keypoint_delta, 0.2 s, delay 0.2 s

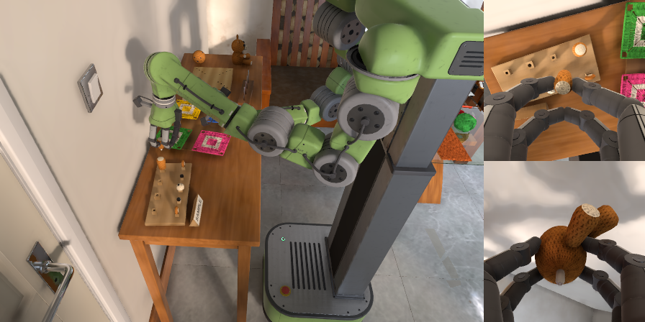R -157 627 1013, -74 -13 66, -33 -78 -53, 38, tips 20 -30 145, 18 24 145, -18 22 146, -18 -30 146. L -216 674 773, -11 99 6, 31 -2 95, 13, tips 18 13 144, 18 -16 145, -18 -4 141, -18 5 141. Base. Camera 1643, 1 70 72, 100 -2 0

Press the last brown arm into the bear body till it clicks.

R500500500495488492505511508t498545479i500445460m500447449r500561457 L555422538455492500473494521t500460470i500555449m500543459r500456459 B500500500
